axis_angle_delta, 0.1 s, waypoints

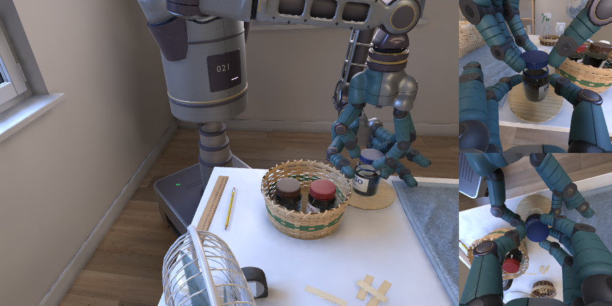R 800 43 134, 0 0 -100, 85 53 0, 54, tips 0 -37 231, 37 23 233, 0 45 235, -37 21 234. L 794 52 64, 75 -63 -19, -64 -76 0, 64, tips 0 48 232, 37 -140 226, 0 -44 234, -37 -125 232. Camera 1239 -660 632, -73 44 -53, 55 83 -8

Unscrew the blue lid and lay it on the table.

right position: -0.6 -0.8 3.0; gripper: 4.2; thumb: 0.0 0.1 0.0; index: 0.0 -0.1 0.0; middle: 0.0 -0.1 0.0; ring: 0.0 -0.1 0.0
left position: 0.0 0.1 0.0; rotation: 0.14 0.95 -0.28 0.7; gripper: 5.2; thumb: 0.0 0.1 0.0; index: 0.0 -0.1 0.0; middle: 0.0 0.0 0.1; ring: 0.0 0.0 0.0
